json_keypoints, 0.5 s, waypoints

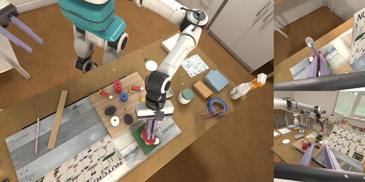R 427 44 337, 6 91 -40, 100 -6 0, 40. L 499 591 183, 43 26 -86, 54 -84 1, 6. Base. Camera 635 518 801, -43 -9 -90, -43 90 11
{"right": {"points": [419.9, -65.9, 384.8, 396.6, 45.7, 336.8, 456.7, 41.9, 336.5]}, "left": {"points": [447.3, 559.2, 286.4, 505.7, 579.9, 182.8, 491.5, 602.0, 182.5]}, "base": [0.0, 0.0, 0.000]}

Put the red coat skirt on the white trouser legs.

{"right": {"points": [420.1, -65.8, 384.7, 396.7, 45.8, 336.6, 456.8, 42.0, 336.3]}, "left": {"points": [447.6, 559.6, 285.5, 510.2, 573.1, 181.9, 487.3, 608.6, 181.3]}, "base": [-0.1, 0.0, 0.000]}
